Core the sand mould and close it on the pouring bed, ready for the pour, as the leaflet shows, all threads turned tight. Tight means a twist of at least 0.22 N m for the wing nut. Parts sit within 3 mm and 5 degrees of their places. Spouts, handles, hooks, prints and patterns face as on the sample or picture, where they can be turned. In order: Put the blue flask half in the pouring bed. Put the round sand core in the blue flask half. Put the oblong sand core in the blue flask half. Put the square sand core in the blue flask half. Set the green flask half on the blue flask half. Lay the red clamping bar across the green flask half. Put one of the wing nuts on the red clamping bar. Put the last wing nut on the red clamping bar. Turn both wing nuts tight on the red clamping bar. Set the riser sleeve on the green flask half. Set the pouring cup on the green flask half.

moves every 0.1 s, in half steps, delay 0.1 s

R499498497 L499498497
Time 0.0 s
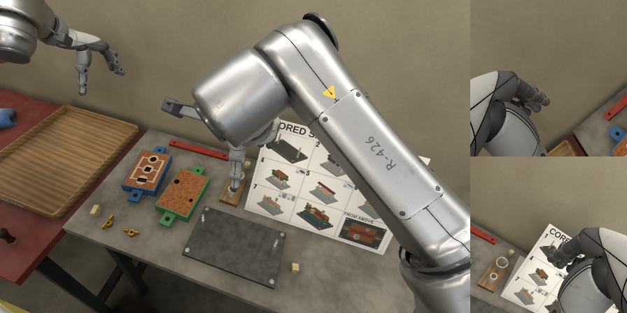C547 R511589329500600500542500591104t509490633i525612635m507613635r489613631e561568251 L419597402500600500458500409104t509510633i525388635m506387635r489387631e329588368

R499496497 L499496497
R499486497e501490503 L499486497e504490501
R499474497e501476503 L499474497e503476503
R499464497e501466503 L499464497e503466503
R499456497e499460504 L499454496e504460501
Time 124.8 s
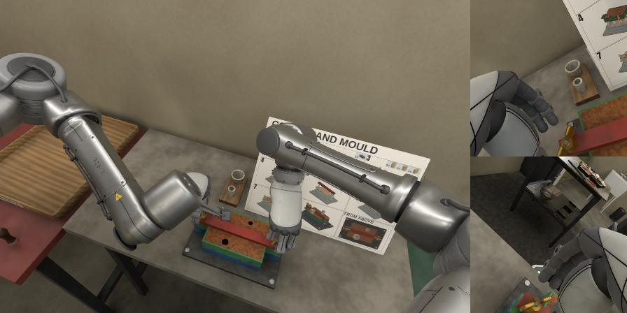C547 R538642317500600500486500401039t513517634i526572635m507573636r489544571e577566272 L489642334500600500490500401040t513483634i525427635m507427635r489457571e411573352

R497498497t500502500i500499500m500498500r500500501 Lt501496500i500502500m500502500r500500501
Rt500503500i500497500 Lt501495500r500500501
R496498499t501504501 Lt501496501
R494498498t501505500 Lt501495500
Rt501506500 Lt501495500
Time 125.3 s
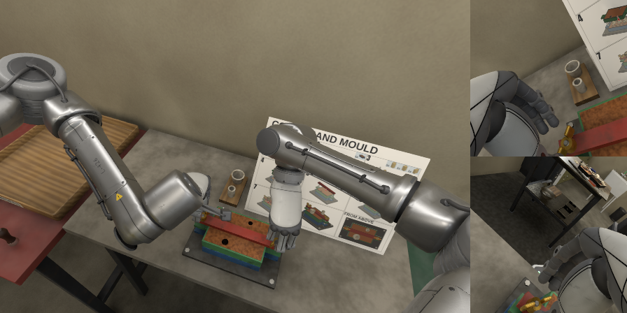C547 R538642317500600500486500401030t514525634i526570635m507571635r489544572e577566272 L489642334500600500490500401030t514475634i525429635m507429635r489457572e411573352

Rt500505499i500499500m500498499r500500499 Lt500499500i500501500
Rt501514497i499494499m500493498r500500497 Lt500494499i500503499m500503499r500500499
Rt500502500i500501500m500501500r500499500 Lt500499500i501500500m500501500r500500499
R498500499500494500500t500503500i500499500m500499500r500499500 L497500497500494500500i500499500
R500506500500484500500t499495502i500503501m500504501r500500501 L497504497500484500500t500495500i500502500m500502500r500500499e519500494
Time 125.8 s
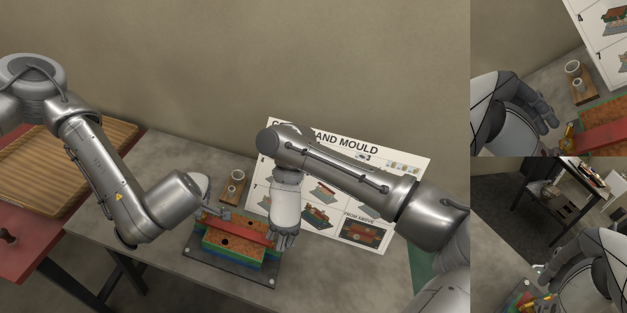C547 R538642317500600500486500401018t516534633i525568635m507568635r489543570e577566272 L489642334500600500490500400024t515470634i526430635m507430635r489457571e411574352

R500512500500478500500 L499512497501480498500t500500501i500499500m500499500r500500501e526492492
R500518500500478500500 L499518497501480498500t500499500i500499500r500500501e522494493
R498522499500484500500t500499500 L497522497500486500500e517506493
R496522499 L496522499e508514496
R497518497501516498500 L497518501500514500500e490506503
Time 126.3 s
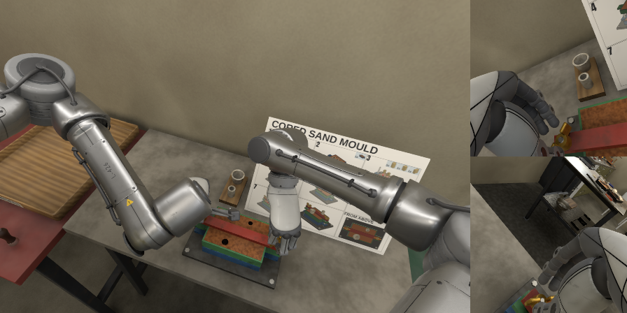C547 R539646318499600500503500400023t515531635i525570636m507571635r489544571e576569274 L489646333500600500505500400023t515469634i526429635m507430635r489457571e416573351

R497506497501548498500 L497506501500546500500e471484511
R498498495500570500500 L497498501500570500500e443486518
R498496493502582501500 L498498499501580498500
R496496494502584501500e524494455 L497498501501584498500
R496496494500584500500 L497498501500582500500
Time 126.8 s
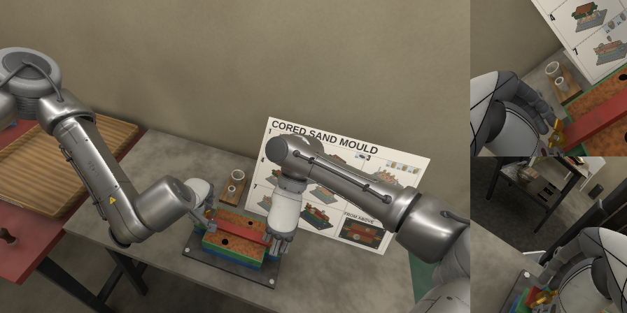C547 R538649317501600500450500413026t515529635i525570636m507572636r489544571e581569265 L489649334500600500454500411025t515470634i525428635m507429635r489457571e402570355

R497496497500580500500t501503499 L498496499498576499500e435476511
R497498497501570503500m499498500 L498496499499570497500i501502500
R497498497501560503500t501505499 L498498499499562497500i501503500e459478503
R497496497500552500500 L498496499501552498500t500499500
R497498497500544500500t501507499m498496499 L498498499501542498500i501504499
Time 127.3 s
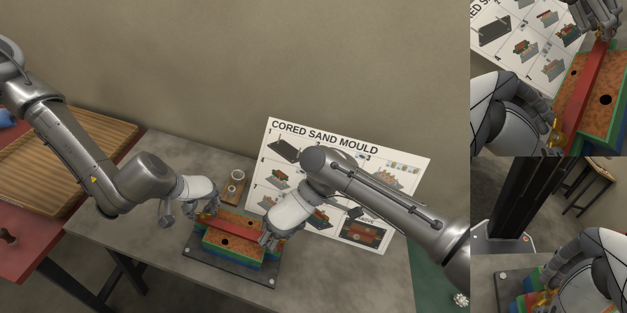C547 R538649316500600500408500461028t515527635i525570636m508573636r489544571e586567253 L489649334500600501410500456026t515470634i525427636m507429635r489457571e390564356

R497498497502536501500t501508499e508490477 L498498499498534499500i502505499
R497498497502528501500t502509499m497495498 L498498499498528499500i502505499
R499498497500522500500t502510498 L498498499500522500500i502506499
R497498497500514500500t502510498m497494498 L498496499500514500500t500498500
Rt502511498 Li502507499
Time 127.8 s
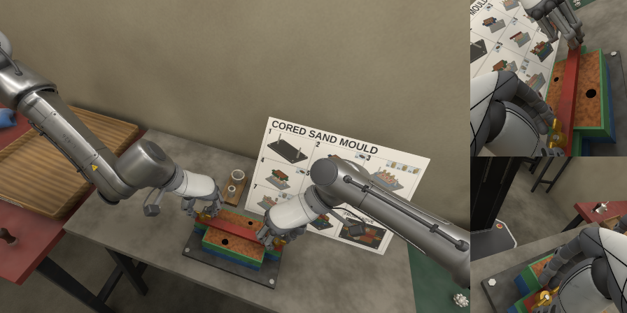C547 R537649316500600500401500484029t515527635i525570636m508573636r489544571e587566248 L490649334500600501402500478026t515471634i524427636m507429635r489457571e389560356

R497498497500506500500t502512497m497493497 Lt500497500
Li503507498
Rt502513497m497492497 L496498499
Rt503514497 Lt501496499i503507498
Li502508498
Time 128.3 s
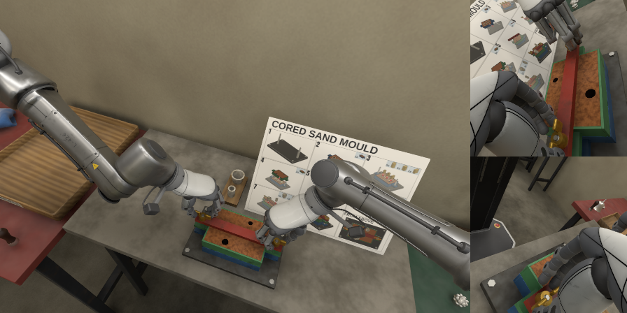C547 R537649316500600500401500484028t515527635i525570636m507573636r489544571e587566248 L490649335500600500402500478026t515471635i525428636m507429635r489457571e389560356

R499498497500496500500t503515497m498491497 L496498499500496500500t501496499
R499498497500480500500t503516496m498491496 L496498499500480500500e504510501
R498496499500470500500m498490496 L497496497500472500500t501496499
R498494499500470500500t503515496 L495494496501470498500t501496499
R496482499503478499500t502510497i500504500m499495497 L495484496501478498500t500500499i500503498m500496500
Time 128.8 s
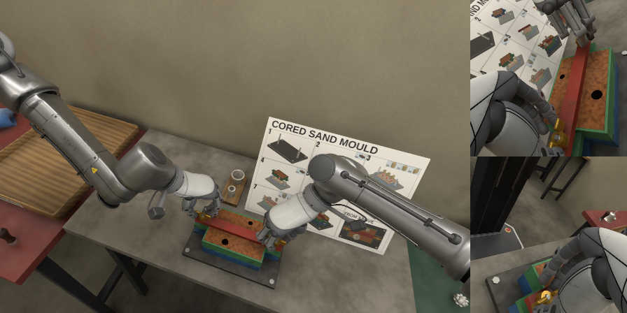C547 R538649316500600499406499467023t515531634i525570636m505572635r489544571e586567252 L490649335500600500408500461024t515470634i528430635m507429635r489457571e390564356

R496462499t501504498i500508500m499500498 L495466496500490500500t499505500i501498499m500493501
R485454512500506500500t500501498m500502498 L478458501500502500500t498510500i502491499m500490500
R463464538500520500500t499496500m500503499e489488532 L447460511500508500500t498513500i500485501m500490500e446456496
R444480563500530500500t498490502m503505501 L422470524500510500500t498513500i499484501m500489500e417454494
R435490577500534500500t498490502m503505502 L407480531500512500500t498512500i497486501m500489500
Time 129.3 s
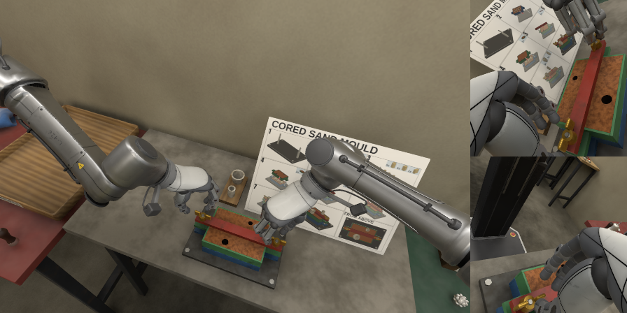C547 R533641322500600500405500469027t516533632i525578636m504573633r489544571e584564258 L482640336500600501409501458045t514480634i529420635m507417635r489457571e378555355

R432498580500536500500 L402484532500512500500t498510500i497489500m500491500
R433504578500536500500 L401484529499512502500m500494500
R435510577502536501500e466514560 L404484526497512501500i499497500
R438518580504536499500e464514562 L403486528498512499500
R448528582503536499500e462518561 L403490528500512500500
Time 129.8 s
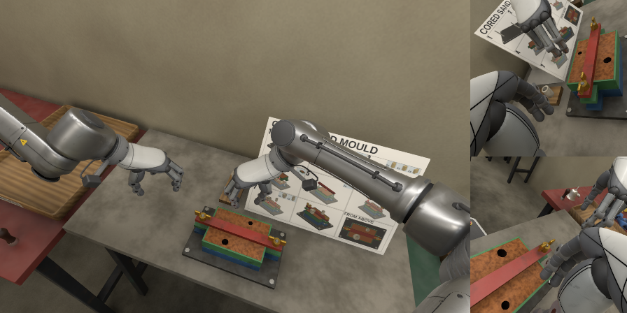C547 R517642342500600499400500499037t514524634i525578636m507577635r489544571e578566271 L458636344501600500406501467069t512492634i525407635m507407635r489457571e354549350

R462538580502536501500e462522555 L403490530499512502500
R480540569504530501500e465528545 L405492528499510502500
R496538554504524499500 L412496527499510502500
R505530535503518499500 L427502521499508502500
R505520521503512499500 L449506514499506502500
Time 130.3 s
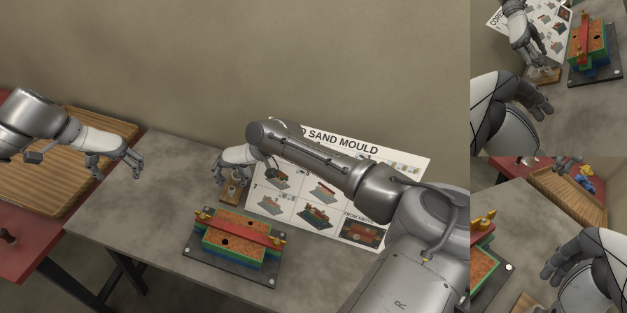C547 R508652363500600499405500530037t514524634i525578636m507577635r489544571e568573284 L430634353501600500402501479070t512492634i525406635m507406635r489457571e331536334

R505512510 L471506509
R504506501502502501500 L489502502
hold
hold
hold
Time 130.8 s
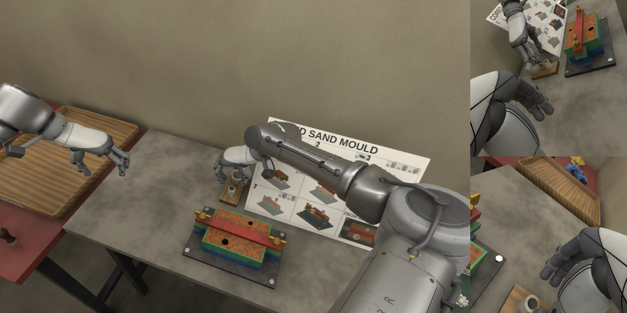C547 R509655366500600500406500534037t514524634i525578636m507577635r489544571e567574285 L424636355501600500402500480070t512492634i525406635m507406635r489457571e330534332

hold
R501498498
R503498499 L505500498
R503498497
hold
hold
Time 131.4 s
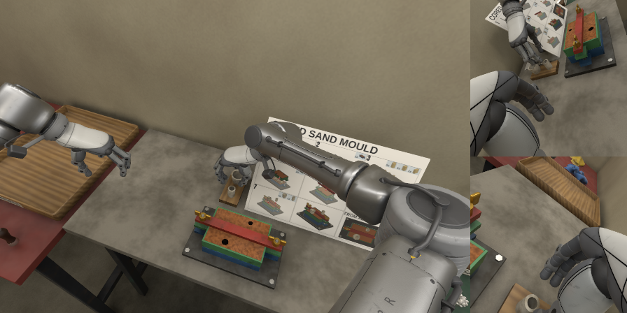C547 R509655366500600500406500534037t514524634i525578636m507577635r489544571e567574285 L425636355500600500402500480070t512492634i525406635m507406635r489457571e330535333

L499498496
R501500498
R501512498
R499526497
R499532497
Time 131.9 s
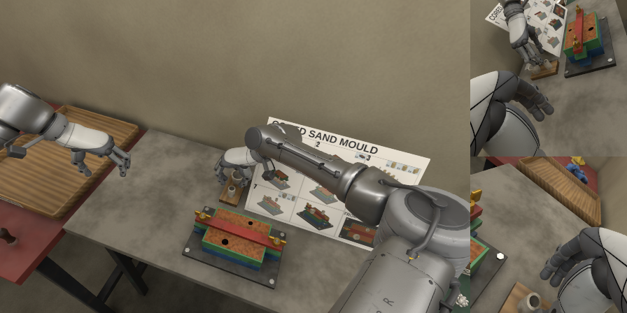C547 R510657366500600500406500534037t514524634i525578636m507577635r489544571e567575285 L425636355500600500402500480070t512492634i525406635m507406635r489457571e330535333

R501534498502502501500t500501501i500498500
R501534496t501505501i500495500m500496501
R501528496t501508500i500492500m500493500
R501516498t502510500i500490500m500490500
Rt501505500i500494500m500495500
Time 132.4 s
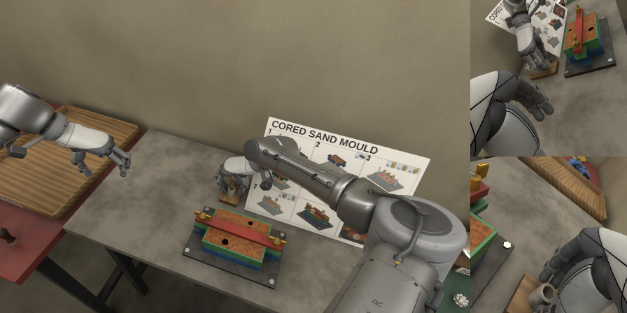C547 R510666366500600500406499534026t515530635i525572636m507572635r489544571e566581285 L425636355500600500402500480070t512492634i525406635m507406635r489457571e330535333

Rt501504500i500494500m500495500
Rt500503499i500498499m500499499
Rt501512497i499494498m499495498r500500499
Rt502520494i499491497m499493497r500500497
R499494496t502522492i498489496m499491496
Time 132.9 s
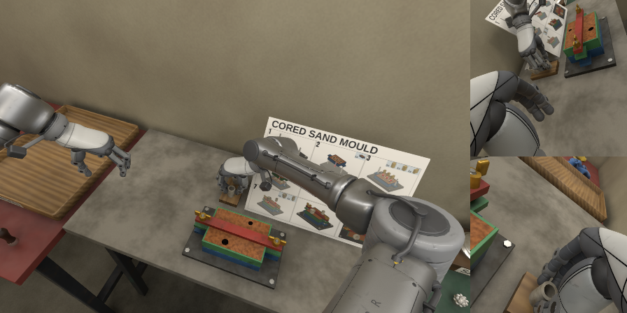C547 R510666366500600500406500534016t516534634i526567636m506567635r489544570e566582285 L425636355500600500402500480070t512492634i525406635m507406635r489457571e330535333

R498476493t502521492i498488496m500490496r500500497e501480504
R496454486t502520493i498487496r500500497e510466497
R494430468500502500500t501520494r500500497e521452482
R492414451498504499500t501520493m500491497r500501497
R496410437500506500500t501520493r500501497
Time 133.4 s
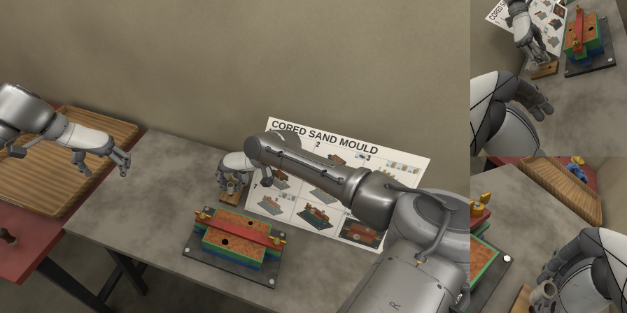C547 R509654361500600501406500535015t516535634i526567636m507566635r489544565e569574283 L425636355500600500402500480070t512492634i525406635m507406635r489457571e330534332

R504418427500506500500t501521493r500501497
R524436419498506499500t501520493r500501497e538446435
R541462413497504501500t501520493
R552494418497504501500t501519493r500501498
R558524431497504501500t501519494m500492497r500501499
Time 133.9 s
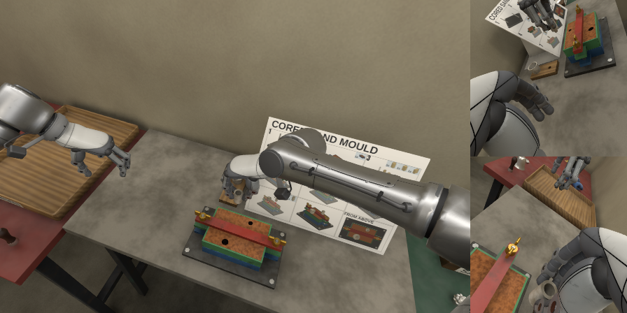C547 R514638340501600501408500540015t516535634i526567636m507566635r489545561e580557265 L425636355500600500402500480070t512492634i525406635m507406635r489457571e330535333

R543538456497504501500t501519494
R521538477t501519494
R505526491t501519493
Rt501519493
Rt501519494
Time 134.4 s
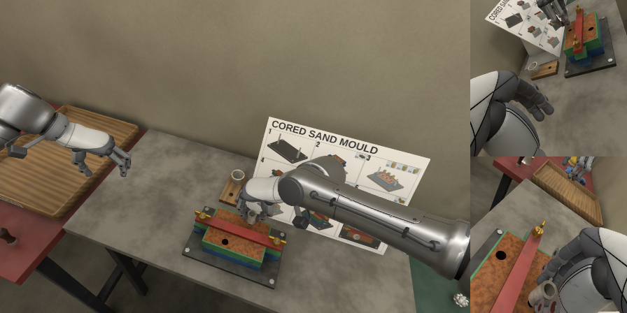C547 R522646332500600500409500542015t516535634i526567636m507566635r489546560e585560254 L425636355500600500402500480070t512492634i525406635m507406635r489457571e330534333

Rt501519494
Rt501520493
R500500500t501520493
R499504502t501520493e497498509
R500506500t501520494
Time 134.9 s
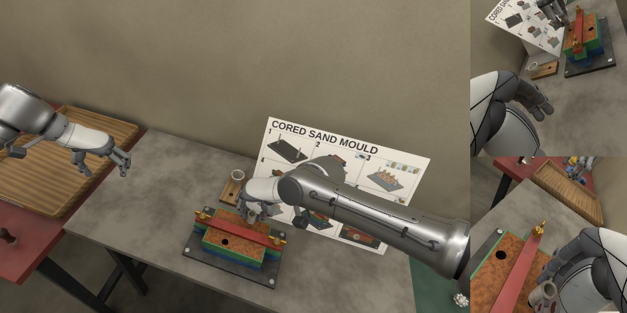C547 R522647332500600500409500542015t516535634i526567636m507566635r489546560e585561254 L425636355500600500402500480070t512492634i525406635m507406635r489457571e330534333

R498506499t501520494
R499506497t501520494
R501504498t501520493
R501504498t501519494
R499504497t501518494i497489496m500493497
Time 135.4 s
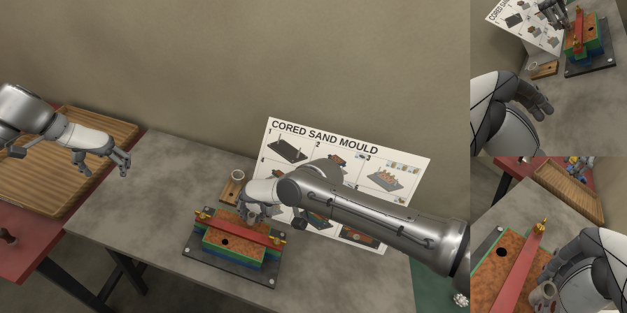C547 R522649333500600500409500542015t516535634i526567636m507566635r489546560e585561255 L425636355500600500402500480070t512492634i525406635m507406635r489457571e330535333

Rt501518494
R499502497t501517494
R499504497t501515495i499490497m499495498
R499506497t501513496i499491497m500496498
R499508497t501514496m500495498
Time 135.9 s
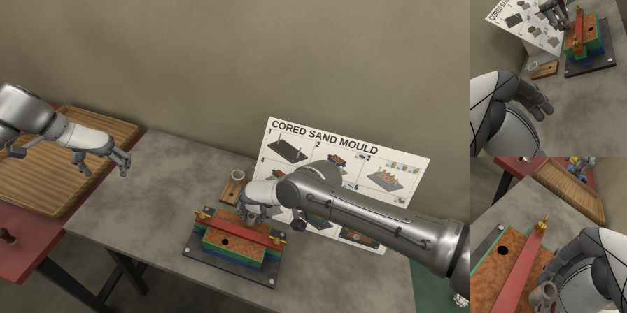C547 R522650333500600499409500542016t516534634i526567635m507566635r489546560e585562256 L425636355500600500402500480070t512492634i525406635m507406635r489457571e330534333

R499508497t501515496i498490497
Rt501515495
R499498497t501518494i498490497m500494498
Rt501520493i498489496m499493497
Rt501519493
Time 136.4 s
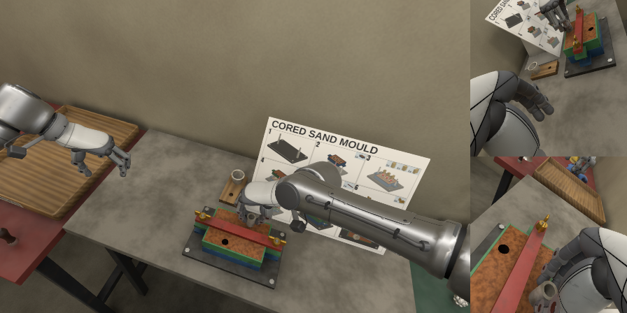C547 R522651333500600500409500542016t516535634i526567636m507566635r489546560e585562256 L425636355500600500402500480070t512492634i525406635m507406635r489457571e330535333

Rt501519494
Rt501519494
Rt501519494
Rt501518495
Rt500509498i499495499m500497499
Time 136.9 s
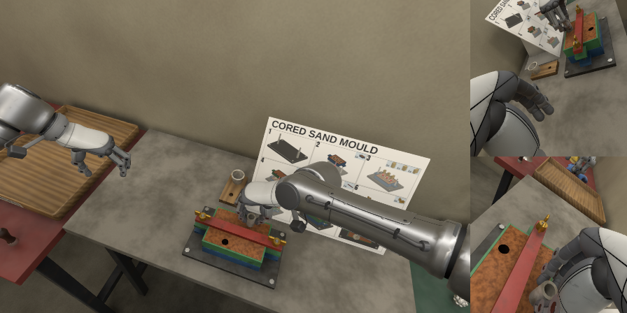C547 R522651333500600500409500542015t516535634i526566635m506566635r489546560e585562256 L425636355500600500402500480070t512492634i525406635m507406635r489457571e330534333

R499496497t500500499i500501500m500501500
Rt500500499
Rt500500499i500501500m500501500
Rt500499500
Ri500501500m500501500
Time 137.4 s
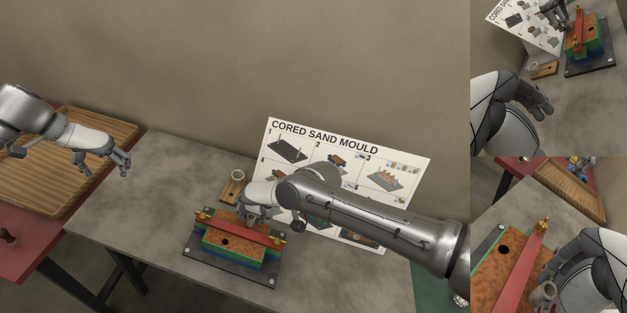C547 R522651333500600499409500542019t516532634i526569636m506568635r489546560e585562256 L425636355500600500402500480070t512492634i525406635m507406635r489457571e330534333

R501486498t499495501i500505500m500506500r500499501
R501466498t499496500i499506500r500498505
R496450499500512500500i499503500m500504500r500499506
R492438504500528500500t499496500i500504500m500504501r500499506
R479444518501542498500t499493500i500506500m500507500r500499506
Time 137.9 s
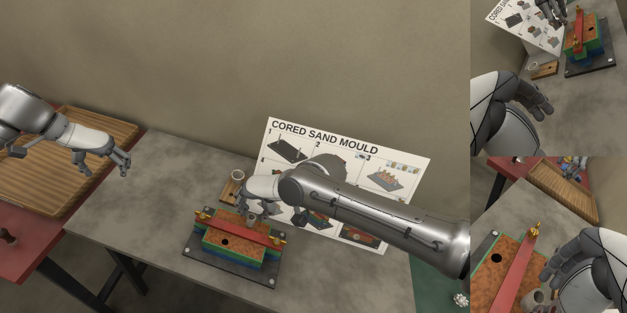C547 R522643333500600499412500548029t515528634i526574636m506573635r489545565e585559254 L425636355500600500402500480070t512492634i525406635m507406635r489457571e330534333

R462462536501552498500t498491500i500509500m500510500
R454486552502556501500t498490500i500510500m501510500
R459510564501556503500r500500501
R469526570502556501500r500500501
R479532571502558501500m500501500
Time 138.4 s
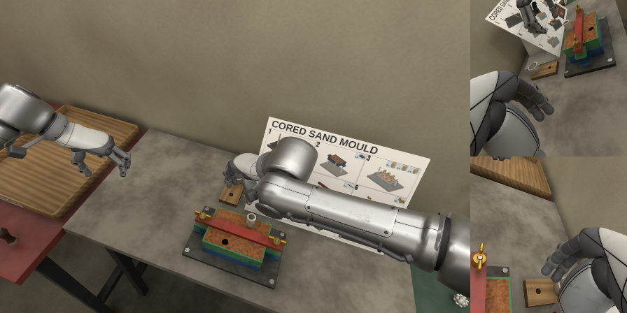C547 R512639348500600499451501587054t513516634i526586636m507586635r489544571e582564263 L425636355500600500402500480070t512492634i525406635m507406635r489457571e330534333

R488534570504558499500
R497538571503558499500
R503538571503556499500
R510538569503556499500e452556558
R512536562503552499500e455544550
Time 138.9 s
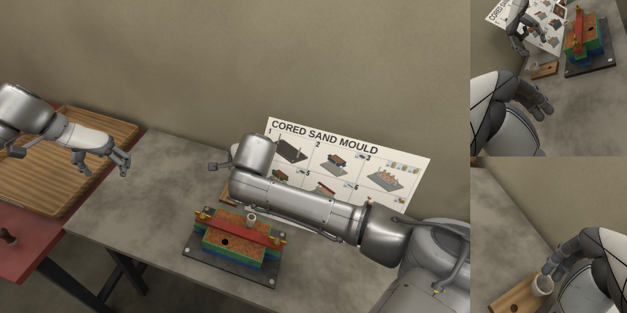C547 R512648368499600499503501600055t513515634i526586636m507586635r489544571e572582278 L425636355500600500402500480070t512492634i525406635m507406635r489457571e330535333

R511528553503544499500
R510522537501532498500
R509514522501522498500
R506510513501514498500
R505508510501512498500
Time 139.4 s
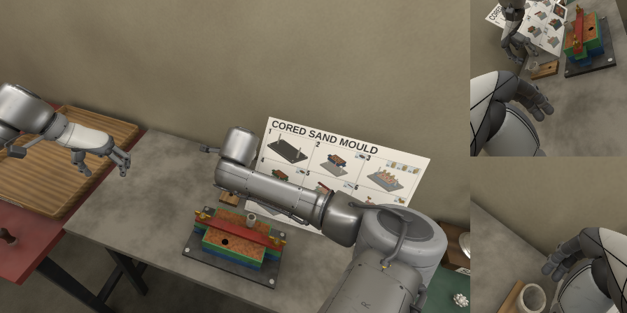C547 R514653378500600500530500595055t513515634i526586636m507586635r489544571e565587285 L425636355500600500402500480070t512492634i525406635m507406635r489457571e330535333

R504506508
hold
hold
R501500496
R501512496
R503526499502502501500
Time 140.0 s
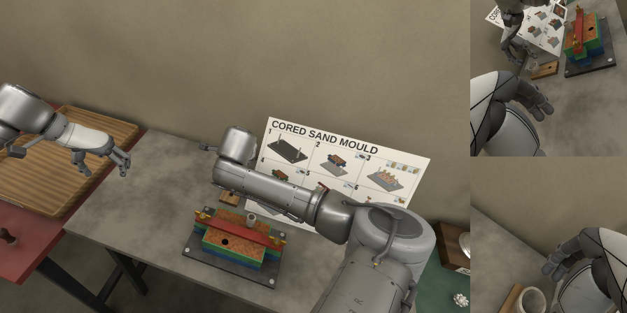C547 R514655380500600500533500594055t513515634i526586636m507586635r489544571e563589287 L425636355500600500402500480070t512492634i525406635m507406635r489457571e330535333

R503534499
R501534496t500502500i500498500m500498500
R501532496499500502500t501506500i500494500m500495500
R501526498t501509500i500491500m500491500e492512504
R499514497t502511500i500490500m500490500
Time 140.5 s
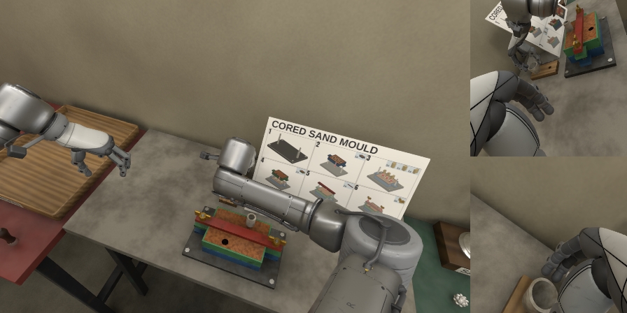C547 R515664380500600500534500594051t513517634i526584636m507584635r489544571e561595286 L425636355500600500402500480070t512492634i525406635m507406635r489457571e330535333

Rt502511500i500494500m500489500
Rt501504500i500494500m500495500
Rt500503499i499496499m500498499
Rt501513496i499493498m499495497r500500498
Rt502522494i498490497m499491496r500500497
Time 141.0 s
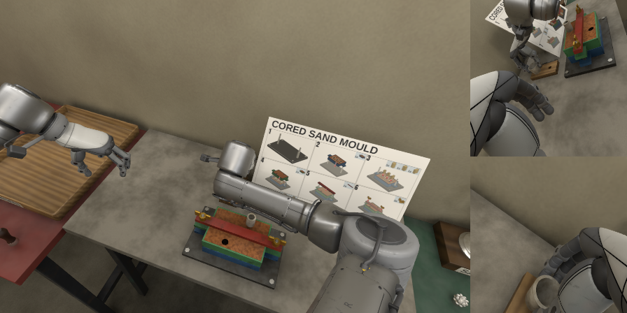C547 R515666380499600500534500594034t514524635i526575636m507575636r489544571e561595286 L425636355500600500402500480070t512492634i525406635m507406635r489457571e330534333

R501496496t502523493i499489497m500491496r500500497
R499480491500496500500t502523494i499488497m500489497r500500497
R495462483500488500500t502522494r500500497
R488454462500472500500t501522494r500500497
R481450438500458500500t501522494i498488497r500501497
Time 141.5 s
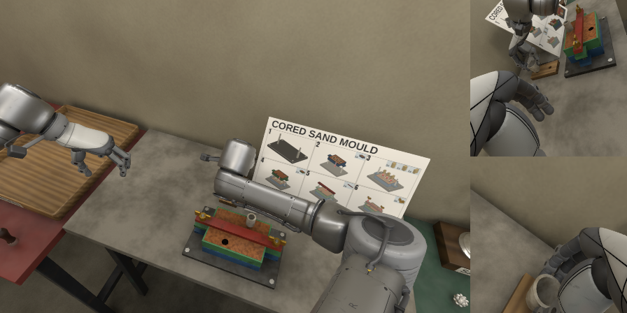C547 R514661377500600500527500596032t515526634i526574635m507574635r489544566e565591283 L425636355500600500402500480070t512492634i525406635m507406635r489457571e330534333

R478450424500450500500t501522494r500501497e550450454
R477450420500444500500t501522494r500501497e546444454
R476452417497442501500t501522494r500501497e541440455
R476452416497444501500t501522494e537438454
R477456414497444501500t501522494r500501499e534438452
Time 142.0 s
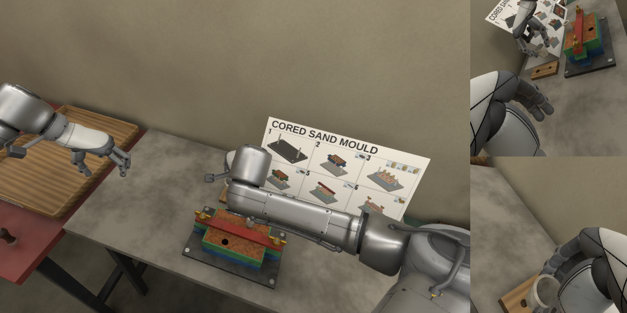C547 R507648357500600500478500598032t515526634i526574635m507574635r489545561e578576270 L425636355500600500402500480070t512492634i525406635m507406635r489457571e330535333

R478458412497442501500t501522494r500501499e527432454
R481464409497444501500t501522494e521434459
R484470407497444501500t501522494e516432461
R489480405497444501500t501522494e511430463
R498494408497446501500t501522494
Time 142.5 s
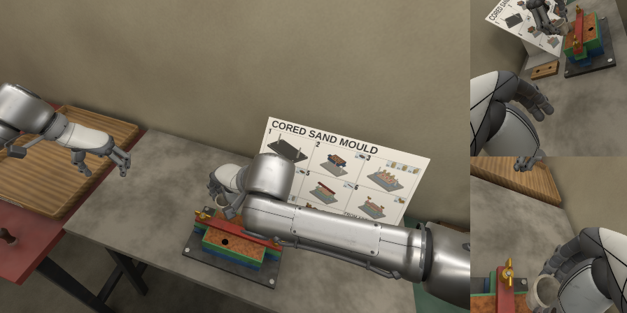C547 R503639335501600501435500576032t515526634i526574635m507574635r489546560e583563260 L425636355500600500402500480070t512492634i525406635m507406635r489457571e330534333

R509514427497452501500t501522494
R517532451497458501500t501522494
R514538477498472499500t501522494
R506534494500486500500t501522494
R501520498t501522494
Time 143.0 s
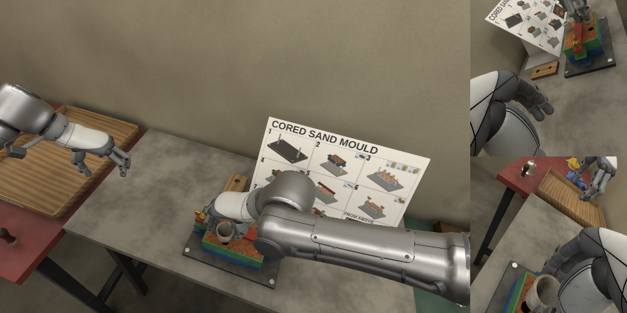C547 R505644319500600500410500544032t515526634i526574635m507574635r489546560e584553255 L425636355500600500402500480070t512492634i525406635m507406635r489457571e330534333

Rt501522494
R498498495498500499500t501522494
Rt501522494
Rt501522494
Rt501522494
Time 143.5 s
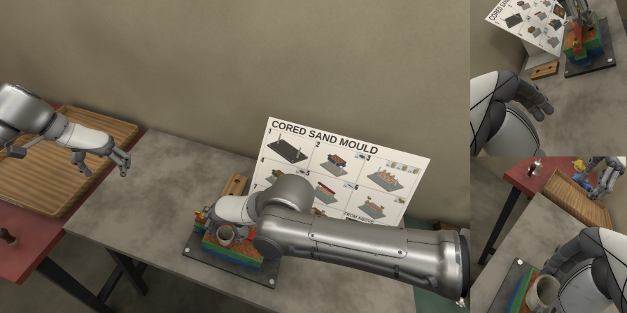C547 R505646319500600500409500542032t515526634i526574635m507574635r489546560e584554256 L425636355500600500402500480070t512492634i525406635m507406635r489457571e330535333

Rt501522494
R501500498t501522494
R500502500t500522494
R500504500t500522494
R498506499t500522494
R499506497t500522494
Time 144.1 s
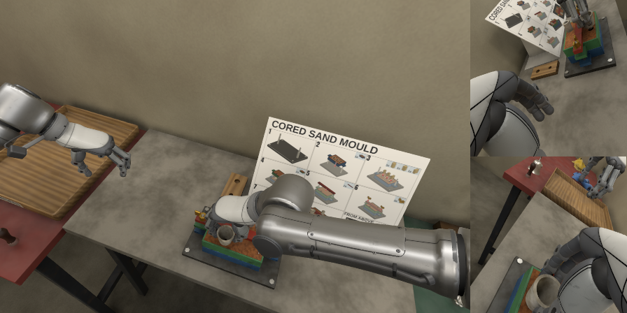C547 R505647319500600500409500542032t515526634i526574635m507574635r489546560e584555256 L425636355500600500402500480070t512492634i525406635m507406635r489457571e330534333

R499504497t500522494
R501504498t500522494
R499504497t500522494
R499504497t500522494
R499502497t500522494m500489496
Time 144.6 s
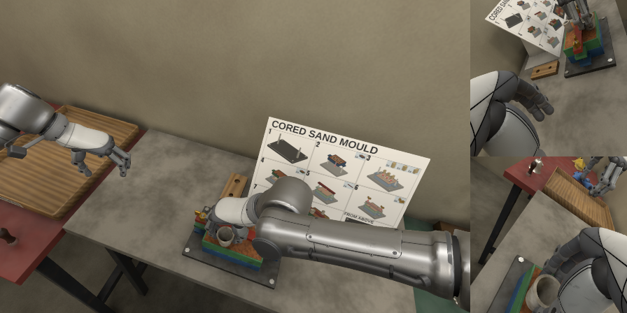C547 R505649319500600500409500542032t515526634i526574635m507574635r489546560e584556257 L425636355500600500402500480070t512492634i525406635m507406635r489457571e330535333

R501504498t500522494
R499506497t500522494
R499506497t500522494
R499506497t500522494
R499506497t500522494
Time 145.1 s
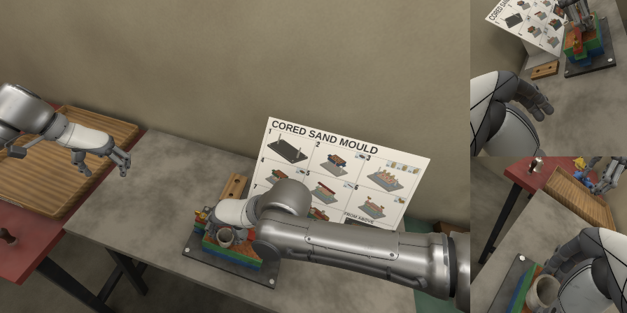C547 R505651319500600500409500542032t515526634i526574635m507574635r489546560e584557257 L425636355500600500402500480070t512492634i525406635m507406635r489457571e330534333

Rt500522494
R499498497t500522494m499490497
Rt500522494
Rt500522494
Rt500522494
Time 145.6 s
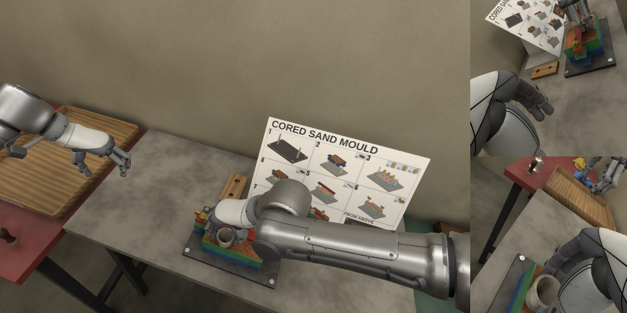C547 R505651319500600500409500542032t515526634i526574635m507574635r489546560e584557257 L425636355500600500402500480070t512492634i525406635m507406635r489457571e330535333

Rt500522494
Rt500522494m500490496
Rt500515497i499492499m500493498
R501498496t500503500i500498500m500498500
R499496496t500499500i500501500m500501500
R499496497
Ri500501500m500501500
Rt500500499i500501500m500501500
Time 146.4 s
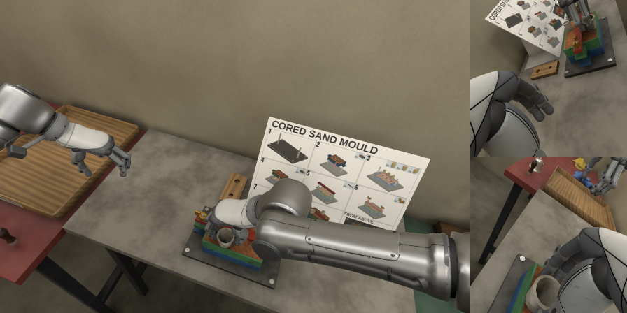C547 R505650319500600500409500542036t514524634i526576636m507576635r489546560e584557257 L425636355500600500402500480070t512492634i525406635m507406635r489457571e330535333

Rt500497500i500504500m500504500
Rt499493500i500508500m500508500r500498504
Rt499491500i500509500m500509500r500499506
Rt499494500r500499507
R499494497i499503500r500499506
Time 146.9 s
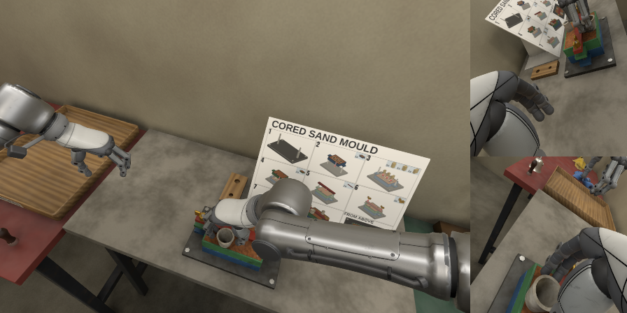C547 R505650319500600500409500542052t513516634i526585636m507585636r489545565e584557257 L425636355500600500402500480070t512492634i525406635m507406635r489457571e330534333

R499476497r500499505
R503456497t500499500i500501500m500501500
R518438491t499496500i500504500m500505500
R538432483t499493500i500507500m500507500
R565446476m500506500
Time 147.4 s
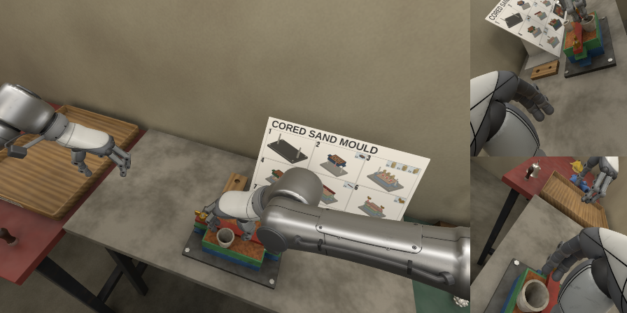C547 R510638318500600500410500543063t512511634i526590636m507590635r489544571e585547250 L425636355500600500402500480070t512492634i525406635m507406635r489457571e330534333

R585462470
R596476468t500499500
R598486468
R599492471e505492438
R599496471
